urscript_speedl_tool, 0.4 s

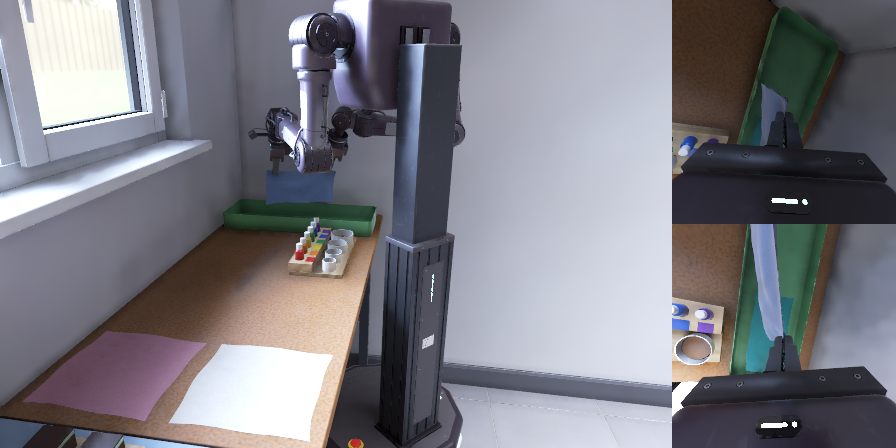R -26 382 1704, -24 92 31, -11 -34 93, 2. L -214 382 1684, -14 93 33, -10 -34 93, 2. Base. Camera 606, 0 33 95, 100 -1 0

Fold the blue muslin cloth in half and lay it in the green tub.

speedl(in_tool([-0.002, 0.003, 0.002, 0.00, 0.00, 0.00]), a=5) # right
rq_move(248) # right
speedl(in_tool([-0.002, 0.003, 0.002, 0.00, 0.00, 0.00]), a=5) # left
rq_move(248) # left
set_base([0.000, 0.000, -0.001])
